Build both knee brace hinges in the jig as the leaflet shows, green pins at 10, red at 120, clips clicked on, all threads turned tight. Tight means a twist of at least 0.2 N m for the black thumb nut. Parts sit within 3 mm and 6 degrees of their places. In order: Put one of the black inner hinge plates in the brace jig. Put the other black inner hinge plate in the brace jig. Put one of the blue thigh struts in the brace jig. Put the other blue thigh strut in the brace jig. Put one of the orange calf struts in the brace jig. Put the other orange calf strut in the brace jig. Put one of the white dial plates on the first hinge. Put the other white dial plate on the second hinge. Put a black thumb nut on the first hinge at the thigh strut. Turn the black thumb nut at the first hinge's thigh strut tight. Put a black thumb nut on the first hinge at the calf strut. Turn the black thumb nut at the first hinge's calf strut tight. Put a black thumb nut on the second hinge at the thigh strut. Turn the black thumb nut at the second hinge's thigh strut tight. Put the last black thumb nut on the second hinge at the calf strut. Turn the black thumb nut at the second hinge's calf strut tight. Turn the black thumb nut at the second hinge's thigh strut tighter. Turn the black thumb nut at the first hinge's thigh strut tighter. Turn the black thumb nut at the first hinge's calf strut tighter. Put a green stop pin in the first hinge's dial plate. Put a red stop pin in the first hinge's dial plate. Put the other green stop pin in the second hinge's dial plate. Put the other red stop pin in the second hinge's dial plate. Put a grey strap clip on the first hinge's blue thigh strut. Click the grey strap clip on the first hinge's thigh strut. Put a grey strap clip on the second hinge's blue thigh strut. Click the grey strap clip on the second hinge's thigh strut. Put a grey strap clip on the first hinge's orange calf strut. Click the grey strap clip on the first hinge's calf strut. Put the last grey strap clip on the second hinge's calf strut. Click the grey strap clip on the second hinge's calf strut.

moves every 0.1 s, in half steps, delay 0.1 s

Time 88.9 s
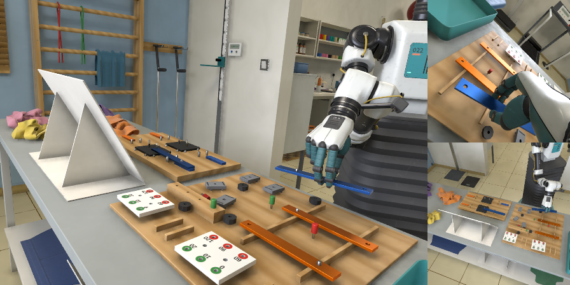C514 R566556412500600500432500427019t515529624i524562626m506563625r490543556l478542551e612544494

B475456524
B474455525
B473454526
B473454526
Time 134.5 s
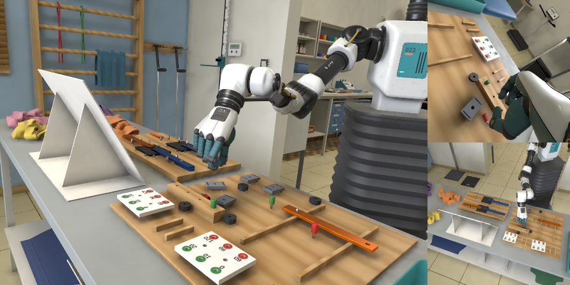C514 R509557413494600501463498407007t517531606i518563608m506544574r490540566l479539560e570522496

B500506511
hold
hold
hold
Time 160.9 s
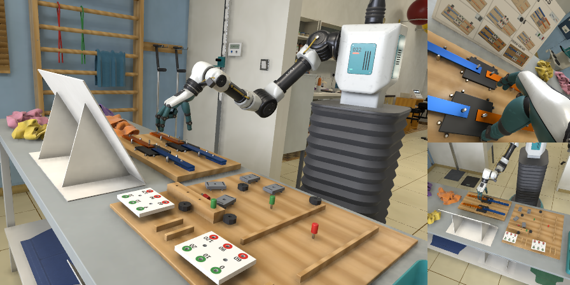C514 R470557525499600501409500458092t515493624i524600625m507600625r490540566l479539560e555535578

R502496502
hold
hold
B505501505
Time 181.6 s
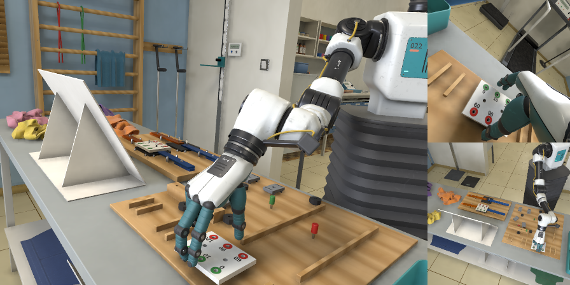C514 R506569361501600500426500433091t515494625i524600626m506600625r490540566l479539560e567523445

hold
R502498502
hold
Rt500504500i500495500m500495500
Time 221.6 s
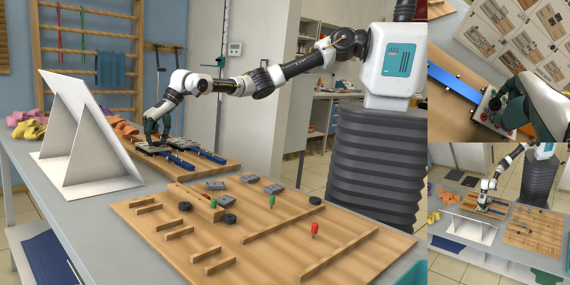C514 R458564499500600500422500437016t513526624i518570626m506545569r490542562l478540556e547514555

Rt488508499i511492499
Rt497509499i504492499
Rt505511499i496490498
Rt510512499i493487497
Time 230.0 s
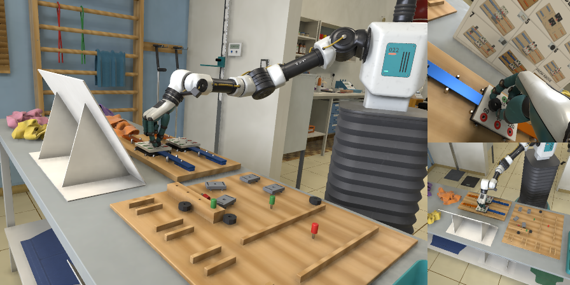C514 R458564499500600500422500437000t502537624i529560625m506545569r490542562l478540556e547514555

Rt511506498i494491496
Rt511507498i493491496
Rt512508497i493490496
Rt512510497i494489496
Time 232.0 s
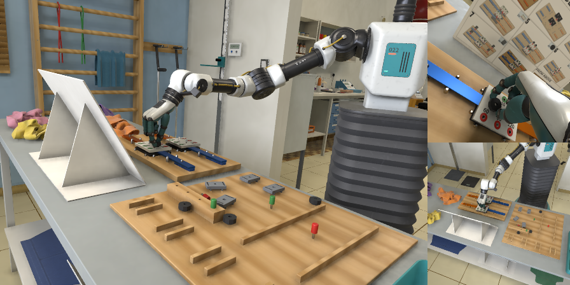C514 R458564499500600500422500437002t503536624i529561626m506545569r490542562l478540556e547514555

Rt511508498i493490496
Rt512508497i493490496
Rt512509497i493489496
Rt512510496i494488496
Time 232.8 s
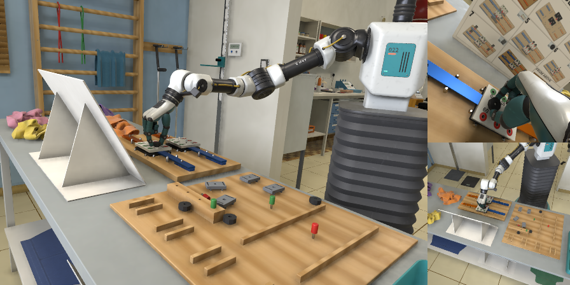C514 R458564499500600500422500437010t515531624i515566626m506545569r490542562l478540556e547514555

Rt502495500i499504500
Rt498497499i503503499
Rt490500499i509500499
Rt485504500i514496500
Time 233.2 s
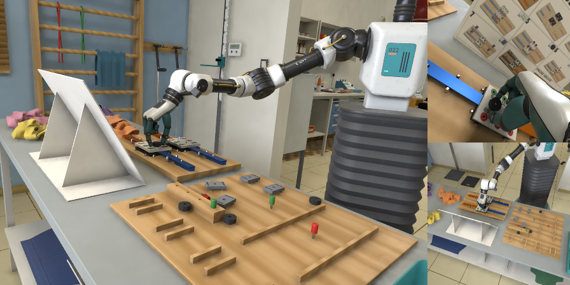C514 R458564499500600500422500437016t515526624i517570625m506545569r490542562l478540556e547514555

Rt485507500i513493500
Rt493509500i507492500
Rt502511499i499490498
Rt509512499i494488497
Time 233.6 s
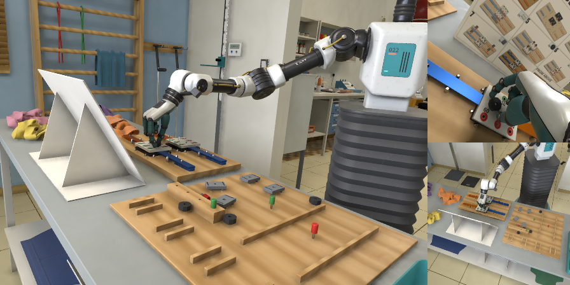C514 R458564499500600500422500437005t499534624i531562625m506545569r490542562l478540556e547514555

Rt510511498i493487496
Rt510506499i494490497
Rt511506499i494491497
Rt511506499i493491497
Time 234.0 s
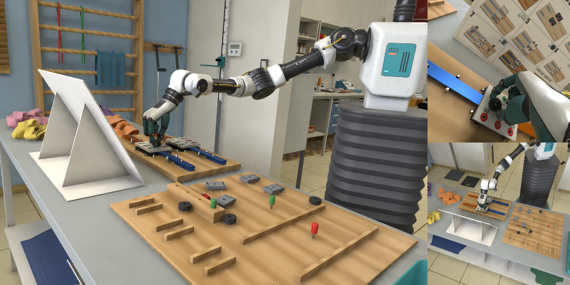C514 R458564499500600500422500437002t503536624i528561626m506545569r490542562l478540556e547514555

Rt511508498i493490496
Rt511509497i493490496
Rt511510496i494489496
Rt511511496i495488496
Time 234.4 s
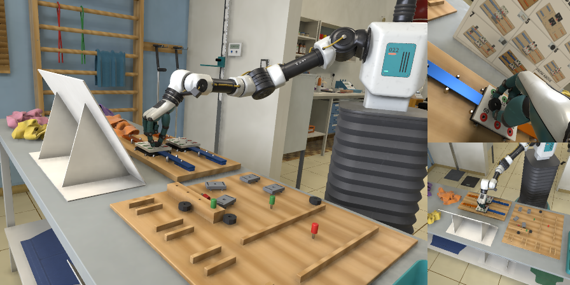C514 R458564499500600500422500437008t509532625i521565626m506545569r490542562l478540556e547514555

Ri497487496
Rt507513496
Rt502498500i499502500
Rt501495500i499505500
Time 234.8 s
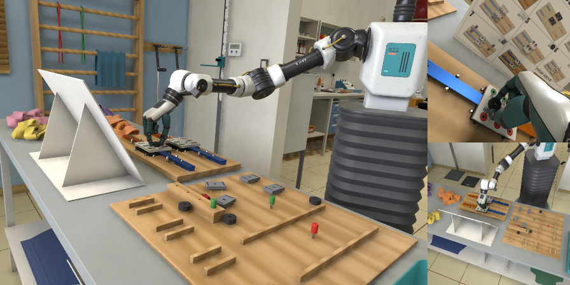C514 R458564499500600500422500437010t517530625i515565626m506545569r490542562l478540556e547514555

Rt498496500i500504500
Rt492498500i506502500
Rt486502500i512498500
Rt485507500i515494500
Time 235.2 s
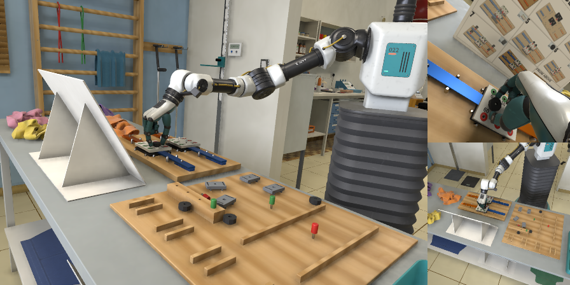C514 R458564499500600500422500437016t512526625i519569626m506545569r490542562l478540556e547514555

Rt490508499i510492499
Rt498510499i502491499
Rt506511499i495489498
Rt510512499i493487497
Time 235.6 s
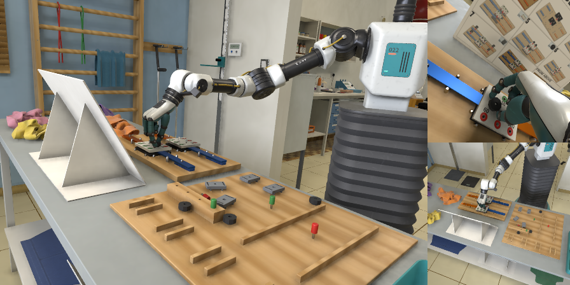C514 R458564499500600500422500437001t501537624i530560625m506545569r490542562l478540556e547514555

Rt510507499i494490497
Rt511506499i495491497
Ri494491496
Rt512507498i494491496
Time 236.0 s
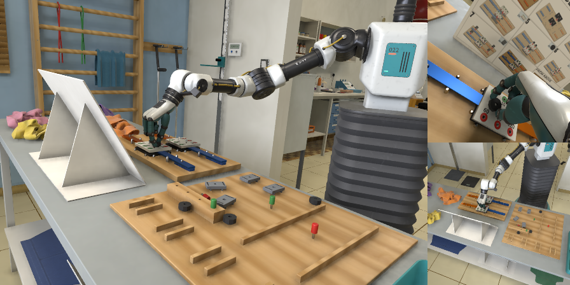C514 R458564499500600500422500437002t504536624i528561626m506545569r490542562l478540556e547514555

Rt512508497i493490496
Rt512510496i493490496
Rt512511496i494489496
Ri496488496
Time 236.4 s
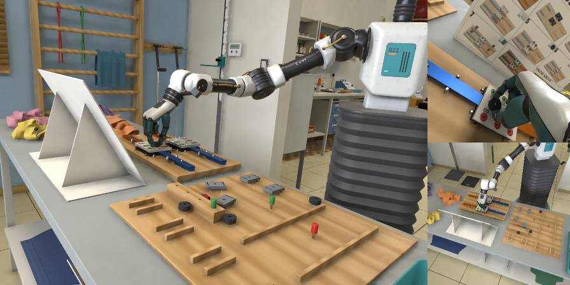C514 R458564499500600500422500437009t510531624i519565626m506545569r490542562l478540556e547514555

R504496501t509514496
Rt503499500i498501500
Rt502496500i499504500
Rt500496500i499504500
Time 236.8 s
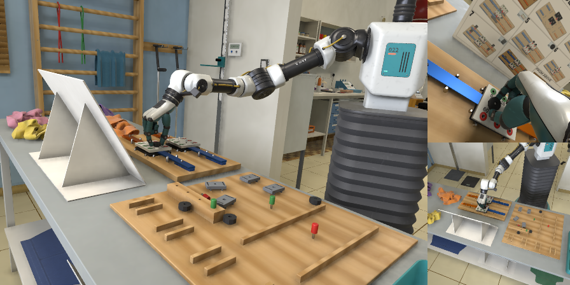C514 R458564499500600500422500437012t516529625i515567626m506545569r490542562l478540556e547514555

Rt496497500i504503500
Rt489501500i511499500
Rt485505500i515495500
Rt486508499i512493499
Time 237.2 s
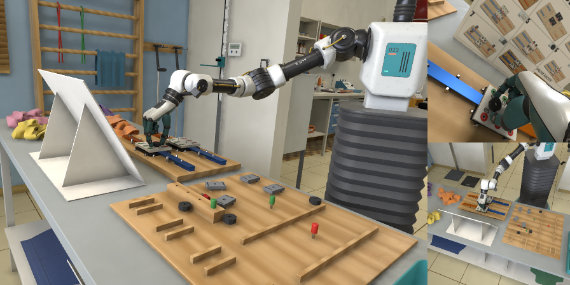C514 R458564499500600500422500437015t509527625i523569626m506545569r490542562l478540556e547514555

Rt495509499i505492499
Rt504511499i498490498
Rt509512499i493487497
Rt511507500
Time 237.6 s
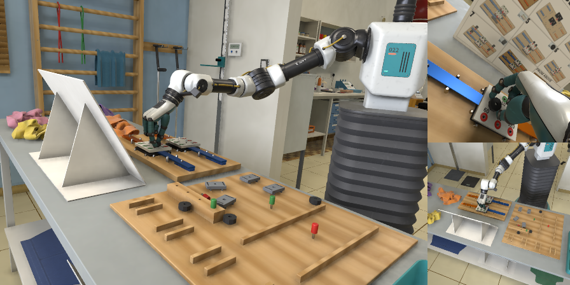C514 R458564499500600500422500437001t501537624i530561625m506545569r490542562l478540556e547514555

Ri494490497
Rt511507499i494490497
Rt511507498i494490496
Rt512508497i493490496
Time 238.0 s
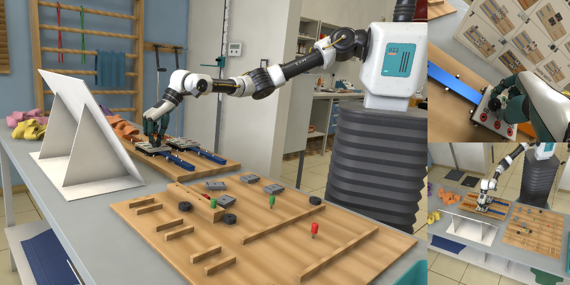C514 R458564499500600500422500437004t504535625i527562626m506545569r490542562l478540556e547514555

Rt512509497i493489496
Rt512510496i494488495
Rt511511496i495487496
Rt509513496
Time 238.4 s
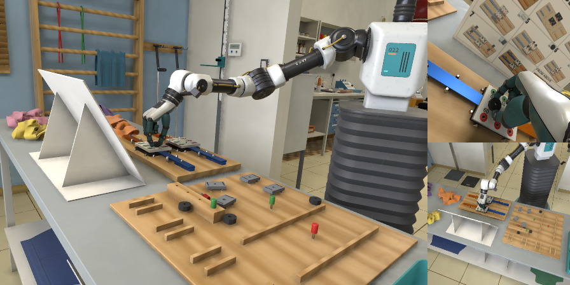C514 R458564499500600500422500437009t511531624i519566626m506545569r490542562l478540556e547514555

Rt504500500i498500500
Rt502497500i499502500
Rt501495500i499504500
Rt498496499i501503499
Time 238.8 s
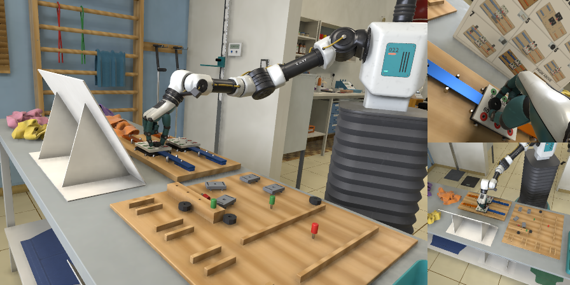C514 R458564499500600500422500437014t517528624i515568626m506545569r490542562l478540556e547514555

Rt492499500i508501500
Rt486504500i514497500
Rt485507500i514493500
Rt491508499i508492499
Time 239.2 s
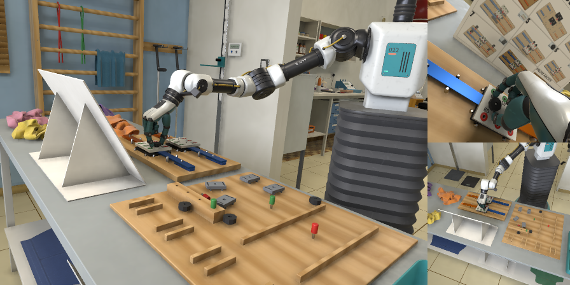C514 R458564499500600500422500437014t505528625i526568626m506545569r490542562l478540556e547514555

Rt500510500i500491499
Rt508512499i495488498
Rt510512499i493487497
Rt510506499i494491497
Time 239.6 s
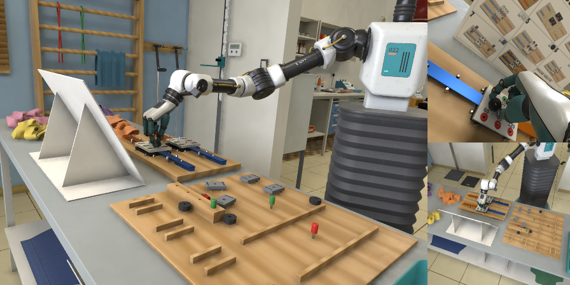C514 R458564499500600500422500437000t502537624i529560626m506545569r490542562l478540556e547514555

Rt510506499
Rt511506498i494491496
Rt511508497i494491496
Rt511508497i493490496
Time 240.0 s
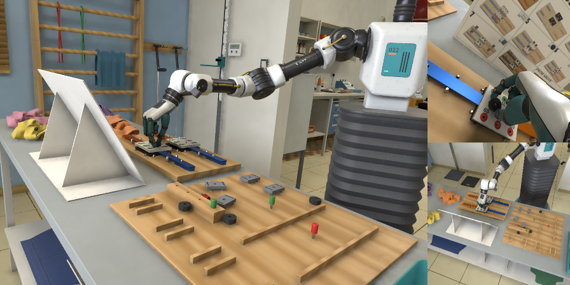C514 R458564499500600500422500437004t505534624i526562626m506545569r490542562l478540556e547514555

Rt511510497i493490496
Rt511511496i494489496
Rt510513496i496488496
hold
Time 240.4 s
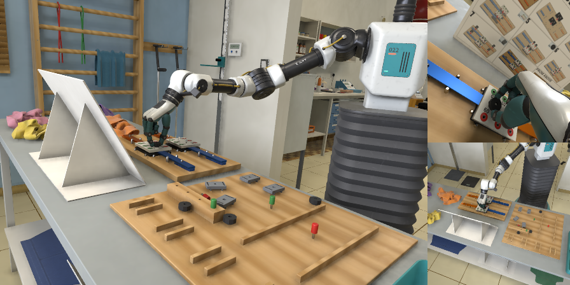C514 R458565499500600500422500437009t513531624i517565625m506545569r490542562l478540556e547514555

Rt503499500i498502500
Rt502496499i499505500
Rt501496500
Rt495497500i505502500
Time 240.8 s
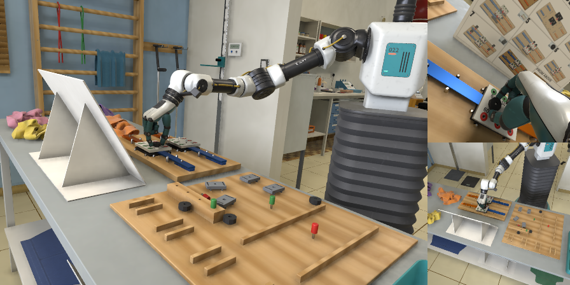C514 R458564499500600500422500437014t516528624i515568625m506545569r490542562l478540556e547514555

Rt488501500i512498500
Rt484506500i515494500
Rt488508500i511492500
Rt496509499i503492499
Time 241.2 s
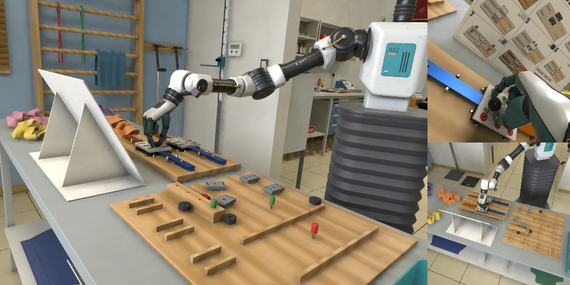C514 R458564499500600500422500437011t502529625i529566626m506545569r490542562l478540556e547514555

Rt505511499i496490498
Rt509513498i493488496
Rt510507499i494490497
Rt510507499
Rt511507499i495491497
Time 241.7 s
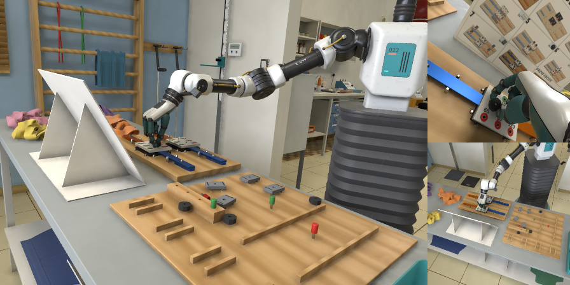C514 R458564499500600500422500437001t502537624i528561625m506545569r490542562l478540556e547514555

Rt511507498i494491496
Rt512507497i493491496
Rt513509497i493490496
Rt513510496i494489496
